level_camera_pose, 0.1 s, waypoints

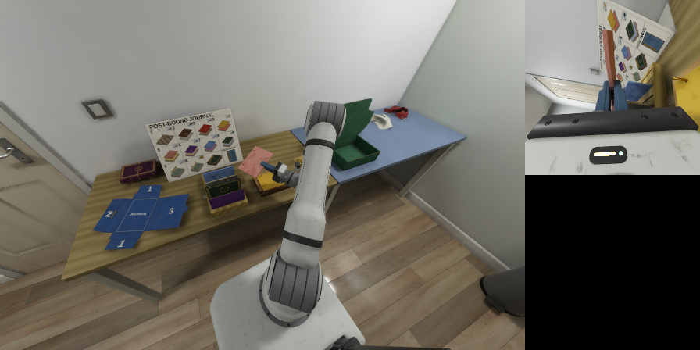R 4 592 633, -84 -8 54, 6 97 24, 5. Base. Camera 758, 0 72 69, 100 0 0
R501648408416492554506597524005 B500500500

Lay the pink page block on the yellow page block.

R516663403452499588502600502005
